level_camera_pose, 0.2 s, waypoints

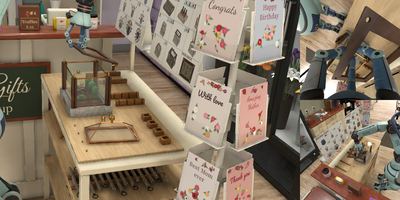R -284 528 1861, -18 97 -15, 92 22 34, 32, tips 0 -22 146, 21 15 147, -17 19 148. Base. Camera 1617, 3 38 93, 100 -7 0
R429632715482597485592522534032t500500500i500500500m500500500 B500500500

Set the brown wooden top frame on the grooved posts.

R429632715484598486592520534018t500520491i493484495m502489498
